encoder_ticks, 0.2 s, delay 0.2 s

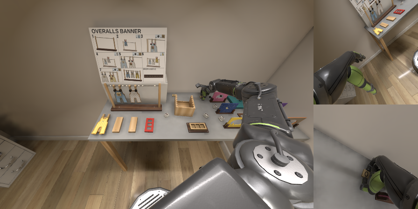R joints 79 70 -113 48 95 -29 24, 485 -694 -3, -1 1 -100, 78 -62 -1, 11, tips 17 29 106, 17 66 107, 6 43 71, -10 40 63, -21 39 57. L joints 137 107 -108 104 106 -89 -32, 328 482 240, 0 -1 -100, -81 58 -1, 96, tips 15 12 123, 21 -106 124, 4 -106 125, -13 -107 122, -28 -104 102. Torso joints 440. Base. Head -30 44. Camera 93 -41 563, 63 -36 -69, -49 -87 0
2951,2842,766,2596,3127,1721,2322,11,17,29,106,17,66,107,6,43,71,-10,40,63,-21,39,57,3605,3261,822,3233,3255,1041,1684,96,15,12,123,21,-106,124,4,-106,125,-13,-107,122,-28,-104,102,440,0,0,2048,1711,2548

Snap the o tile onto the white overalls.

2994,2870,770,2639,3080,1693,2342,0,18,38,103,18,57,104,6,44,67,-9,40,58,-21,39,54,3605,3261,822,3233,3255,1041,1684,96,15,12,123,21,-106,124,4,-106,125,-13,-107,122,-28,-104,102,440,0,0,2048,1712,2548
